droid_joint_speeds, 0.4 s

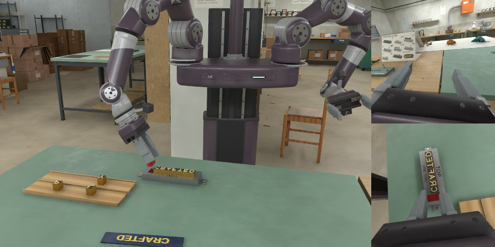R joints 34 25 80 52 43 47 29, 373 -267 918, 10 53 -84, 99 -17 1, 29. L joints 107 57 38 113 -103 -79 134, 227 374 1034, 100 1 -7, -1 -95 -31, 94. Torso joints 847. Base. Camera 1263 -89 1312, -95 -8 -31, -8 100 0

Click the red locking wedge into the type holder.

[-0.02, 0.16, -0.02, -0.10, 0.04, -0.03, -0.03, 1.00, 0.00, 0.00, 0.00, 0.00, 0.00, 0.00, 0.00, 0.00, 0.000, 0.000, 0.000, 0.000]
